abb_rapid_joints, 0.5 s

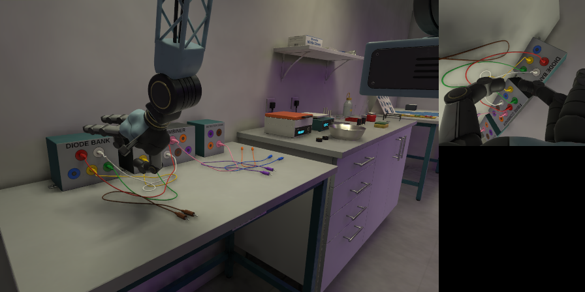R joints -57 57 -22 116 40 -29 -13, 695 331 124, 74 -4 -67, 63 39 68, 23, tips 0 -24 158, 30 125 157, 0 22 160, -30 125 157. Torso joints 708. Camera 67 702 330, 62 -74 -24, -76 -65 2
MoveAbsJ [-57.1,56.9,-21.7,116.5,39.8,-29.4,-13.2], vmax, fine, tool0;
g_MoveTo 22.9;
Set_thumb [0.0,-24.3,157.5];
Set_index [30.3,124.6,157.1];
Set_middle [0.0,21.9,160.2];
Set_ring [-30.3,124.7,156.8];
Set_torso [708.0];

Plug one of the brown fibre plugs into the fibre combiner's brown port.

MoveAbsJ [-73.2,64.1,-38.2,112.4,71.3,-9.6,-24.7], vmax, fine, tool0;
g_MoveTo 22.6;
Set_thumb [0.0,-24.4,157.7];
Set_index [30.3,124.6,157.6];
Set_middle [0.0,22.4,160.4];
Set_ring [-30.3,124.7,156.9];
Set_torso [708.9];
